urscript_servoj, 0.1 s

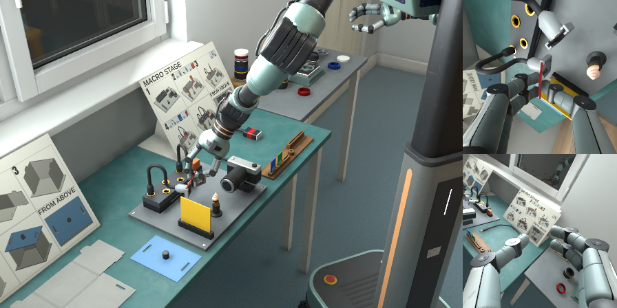R joints -14 5 113 75 -67 -8, 432 -49 1129, 40 88 -24, 87 -29 41, 30, tips 0 -24 146, 12 23 146, -12 23 147. L joints -45 47 87 2 -46 87, 158 628 865, 8 53 -84, -54 -69 -48, 0, tips 0 8 144, 12 -6 146, -12 -5 146. Torso joints 933. Base. Camera -1023 1004 1744, 77 -32 -55, -38 -92 0
servoj([-0.2479, 0.0855, 1.9808, 1.3118, -1.1700, -0.1445]) # right
rq_move(195) # right
set_thumb([0.000, -0.024, 0.146]) # right
set_index([0.012, 0.023, 0.146]) # right
set_middle([-0.012, 0.023, 0.147]) # right
servoj([-0.7826, 0.8163, 1.5262, 0.0414, -0.8114, 1.5150]) # left
rq_move(255) # left
set_thumb([0.000, 0.008, 0.144]) # left
set_index([0.012, -0.006, 0.146]) # left
set_middle([-0.012, -0.005, 0.146]) # left
set_torso([0.933])
set_base([0.000, 0.000, 0.0000])

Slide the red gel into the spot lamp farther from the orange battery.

set_thumb([0.000, -0.024, 0.145]) # right
servoj([-0.7742, 0.8697, 1.5138, 0.2159, -0.8109, 1.4035]) # left
set_thumb([0.000, -0.014, 0.132]) # left
set_index([0.012, 0.012, 0.137]) # left
set_middle([-0.012, 0.015, 0.135]) # left
set_base([0.000, 0.000, -0.0001])
